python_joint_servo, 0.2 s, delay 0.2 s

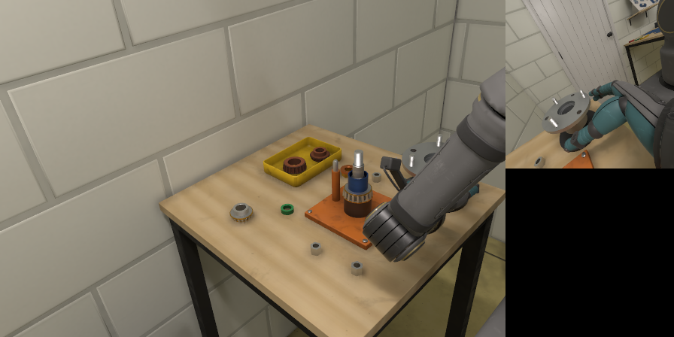R joints -70 23 -32 134 133 -83 50, 337 -21 93, 66 -68 -32, -71 -70 1, 81, tips 13 -11 103, 20 89 104, 5 89 106. Torso joints 448. Base. Camera 67 561 504, 69 -52 -51, -65 -75 -12
arm.servo_j([-1.219, 0.408, -0.558, 2.330, 2.315, -1.440, 0.868])
arm.gripper.move(0.081)
arm.move_thumb(0.013, -0.011, 0.103)
arm.move_index(0.020, 0.089, 0.104)
arm.move_middle(0.005, 0.089, 0.106)
torso.move(0.448)
base.move(0.000, 0.000, 0.000)

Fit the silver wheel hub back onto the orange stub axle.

arm.servo_j([-1.159, 0.726, -0.536, 2.295, 2.368, -1.333, 1.103])
arm.move_thumb(0.013, -0.011, 0.104)
arm.move_index(0.020, 0.089, 0.105)
